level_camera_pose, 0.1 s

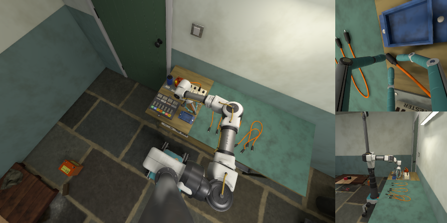R 226 1035 400, 38 87 -32, -26 43 86, 27, tips 0 -20 200, 17 10 200, -17 10 200. Base. Camera 1069, 0 93 36, 100 0 0
R556759350538587468474543586027t500500500i500500500m500500500 B500500500

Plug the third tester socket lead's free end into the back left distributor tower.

R557762351538587468473543586026m499500500
